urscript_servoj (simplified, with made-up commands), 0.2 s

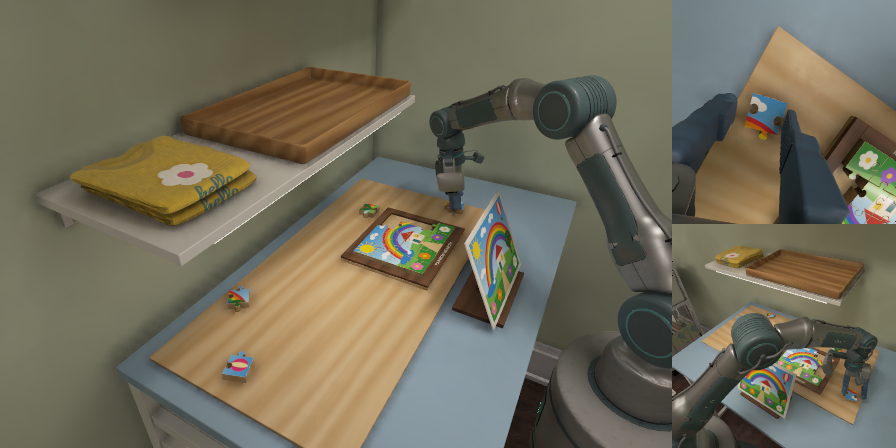R joints 21 41 76 -9 70 -46, 596 -251 39, -18 -9 -98, -49 87 1, 57. Torso joints 18. Base. Camera 45 783 694, 60 -59 -54, -71 -70 -1
servoj([0.3587, 0.7209, 1.3299, -0.1565, 1.2271, -0.8083])
rq_move(94)
set_torso([0.018])
set_base([0.000, 0.000, 0.0000])

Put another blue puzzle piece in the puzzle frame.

servoj([0.3598, 0.7300, 1.3428, -0.1577, 1.2036, -0.8053])
set_base([0.000, 0.000, -0.0001])
